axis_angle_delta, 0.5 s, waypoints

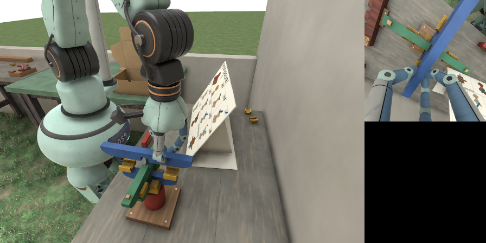R 356 -195 222, -5 -1 -100, -4 100 -1, 9, tips 0 -25 146, 5 3 145, -6 3 144. Base. Camera 477 -486 527, -22 79 -57, 97 25 -3

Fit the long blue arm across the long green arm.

position: -0.1 0.1 -0.4; rotation: -0.37 -0.08 -0.93 0.3; gripper: 1.3; thumb: 0.0 2.1 -1.0; index: -2.2 -1.4 -1.9; middle: 2.1 -1.3 -1.7
base: 0.0 0.0 0.0
